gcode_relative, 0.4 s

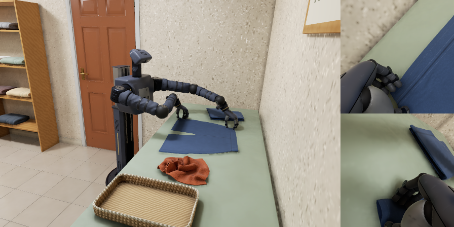R 305 260 16, 0 0 -100, 38 93 0, 38, tips 15 18 125, 21 71 125, 4 72 125, -12 71 122, -27 75 109. L 722 297 17, 0 0 -100, -100 -6 0, 35, tips 15 -21 124, 21 -72 126, 4 -71 125, -12 -71 122, -27 -76 109. Base. Camera 1200 -1357 691, -50 80 -33, 85 53 2

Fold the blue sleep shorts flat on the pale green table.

T1 G91 G1 X1.9 Y-0.1 Z0.2 A0.0 B0.0 C0.0 S23.7
T1 M100 (thumb) -0.2 3.7 0.3
T1 M100 (index) 0.0 -6.2 0.1
T1 M100 (middle) 0.0 -4.7 0.1
T1 M100 (ring) 0.0 -5.9 0.0
T1 M100 (little) -0.1 -5.2 0.0
T2 G91 G1 X-2.7 Y-1.0 Z0.1 A0.0 B0.0 C0.0 S22.1
T2 M100 (thumb) 0.0 -4.7 0.1
T2 M100 (index) 0.0 5.5 0.2
T2 M100 (middle) 0.0 4.7 0.0
T2 M100 (ring) 0.0 5.9 0.0
T2 M100 (little) -0.1 4.6 0.0
